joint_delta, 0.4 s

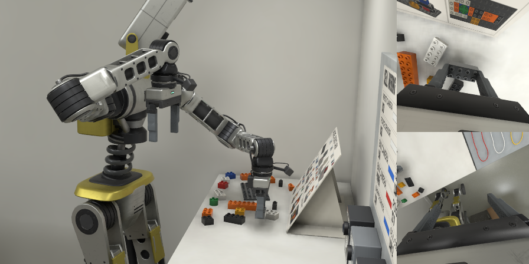R joints 113 68 -78 134 -59 107 -109, 270 -240 370, 0 0 -100, 0 -100 0, 110. L joints 41 32 -57 99 -130 97 -116, 419 152 50, 0 1 -100, 22 -98 -1, 63. Torso joints 475. Base. Camera 934 -1533 687, -39 89 -21, 91 40 1

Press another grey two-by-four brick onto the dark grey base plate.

R501500501499501501500500 L408712582640574462477489 B500500500
